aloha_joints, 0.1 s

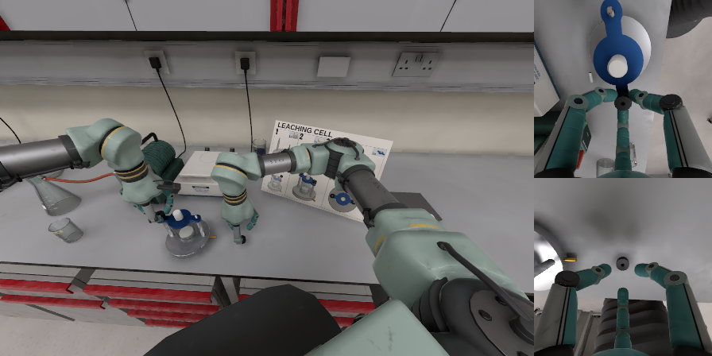R joints 83 29 -87 114 -133 113 12, 432 -91 64, 0 0 -100, -80 -60 0, 39, tips 0 -28 147, 24 14 147, -24 14 146. L joints 105 25 -107 91 -105 96 -147, 533 117 134, 0 0 -100, -100 0 0, 20, tips 0 18 146, 16 -9 145, -16 -9 145. Torso joints 406. Base. Head -24 40. Camera 106 -35 552, 70 -31 -65, -41 -91 0
[1.838, 0.444, -1.862, 1.586, -1.840, 1.672, -2.562, 0.14, 0.000, 0.018, 0.146, 0.016, -0.009, 0.145, -0.016, -0.009, 0.145, 1.450, 0.501, -1.511, 1.995, -2.320, 1.972, 0.203, 0.28, 0.000, -0.028, 0.147, 0.024, 0.014, 0.147, -0.024, 0.014, 0.146, 0.406, 0.000, 0.000, 0.000, -0.419, 0.697]

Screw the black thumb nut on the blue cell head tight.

[1.837, 0.445, -1.854, 1.582, -1.845, 1.685, -2.415, 0.14, 0.000, 0.020, 0.146, 0.016, -0.009, 0.145, -0.016, -0.010, 0.145, 1.450, 0.500, -1.511, 1.994, -2.320, 1.972, 0.203, 0.28, 0.000, -0.029, 0.147, 0.024, 0.013, 0.147, -0.023, 0.014, 0.146, 0.406, 0.000, 0.000, 0.000, -0.418, 0.697]
